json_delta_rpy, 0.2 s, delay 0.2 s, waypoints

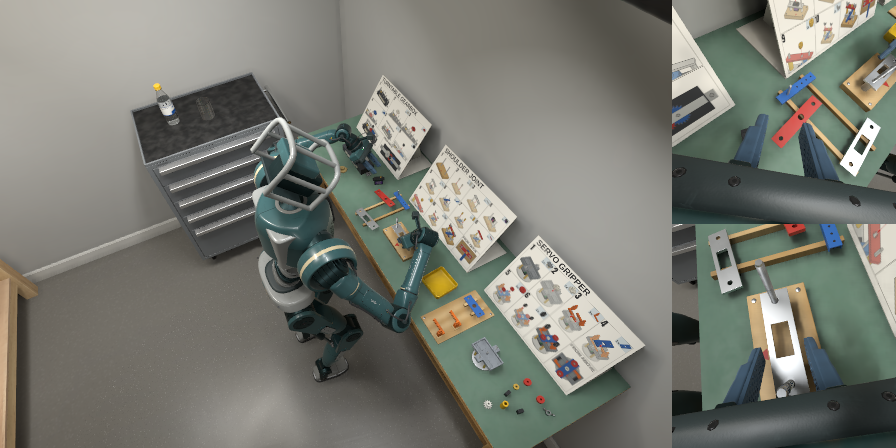R 433 -73 62, 1 61 -80, 100 -1 0, 45. L 476 256 143, 44 -55 -71, -79 -62 0, 36. Base. Camera -142 -837 1427, 21 56 -80, 90 -43 -6

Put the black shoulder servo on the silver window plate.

{"right": {"position": {"x": 4.7, "y": -13.3, "z": 50.0}, "rotation": {"roll": 0.0, "pitch": 0.0, "yaw": 0.5}}, "left": {"position": {"x": 21.9, "y": 22.8, "z": -50.0}, "rotation": {"roll": -1.1, "pitch": -0.3, "yaw": 26.4}}, "base": {"forward": -0.5, "left": -0.3, "turn_left": 0.0}}
